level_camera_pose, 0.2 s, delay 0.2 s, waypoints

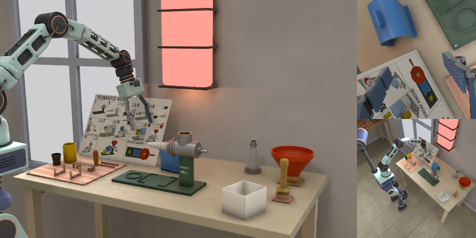R -158 383 1825, 31 95 -8, -68 16 -72, 89. Base. Camera 573, 0 20 98, 100 1 0
R460596706531595492432516428089 B500500500

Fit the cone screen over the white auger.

R461596706531595491432516428089 B507478500
